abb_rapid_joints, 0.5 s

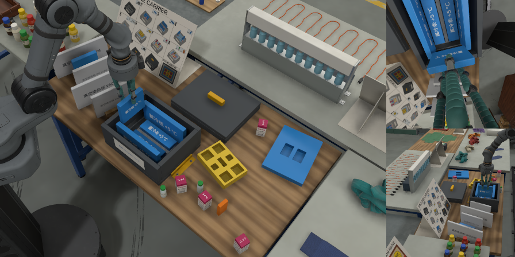R joints -25 8 23 125 -10 38 37, 488 156 210, 0 0 -100, -50 -87 0, 31. Torso joints 814. Base. Camera 376 -831 1345, 21 55 -81, 94 -33 2
MoveAbsJ [-25.5,8.5,22.6,124.7,-9.5,37.7,37.3], vmax, fine, tool0;
g_MoveTo 31.0;
Set_torso [813.8];
Set_base [0.0,0.0,0.0];

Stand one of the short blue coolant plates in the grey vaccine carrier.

MoveAbsJ [-26.3,9.7,33.4,127.3,-5.4,22.0,40.9], vmax, fine, tool0;
g_MoveTo 23.6;
Set_base [0.1,-0.2,0.0];
